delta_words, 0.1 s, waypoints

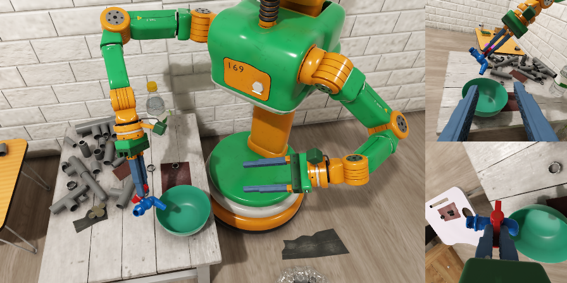R -177 673 438, 15 81 -57, 36 49 80, 8. L 81 609 432, -95 30 13, 4 -31 95, 48. Camera 839, 0 75 66, 100 0 0

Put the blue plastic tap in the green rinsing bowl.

R right 15 up 8 away 5 tipnear 1 ccw 12 tipleft 6 close 8 L left 8 down 2 away 2 tipaway 0
